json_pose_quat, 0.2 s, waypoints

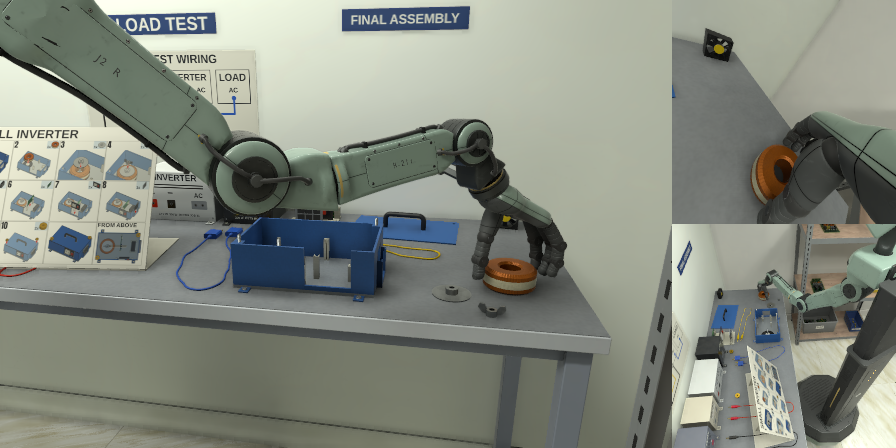R 829 112 37, 0 0 -100, 100 2 0, 103, tips 19 -5 149, 27 117 150, 5 117 150, -16 118 145. Base. Camera 320 -611 381, 24 92 -30, 97 -25 0
{"arm": {"position": [0.829, 0.112, 0.037], "rotation": [0.001, -0.700, -0.714, 0.001], "gripper": 0.103, "thumb": [0.019, -0.005, 0.149], "index": [0.027, 0.117, 0.150], "middle": [0.005, 0.117, 0.150], "ring": [-0.016, 0.118, 0.145]}, "base": [0.000, 0.000, 0.000]}

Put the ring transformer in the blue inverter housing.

{"arm": {"position": [0.829, 0.112, 0.035], "rotation": [0.000, -0.700, -0.714, 0.000], "gripper": 0.102, "thumb": [0.020, -0.004, 0.149], "index": [0.027, 0.116, 0.150], "ring": [-0.016, 0.117, 0.145]}}
